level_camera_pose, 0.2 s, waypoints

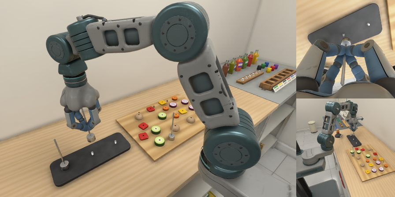R -204 368 431, 0 100 0, 84 0 -54, 0, tips 0 -10 154, 9 0 153, 0 7 152, -9 0 153. Base. Camera 516, 0 52 86, 100 1 0
R449592358500600500584500446000t500500500i500500500m500500500r500500500 B500500500

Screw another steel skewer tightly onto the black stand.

R448592357500600500586500449000t500515491i476500483m500479485r524500482
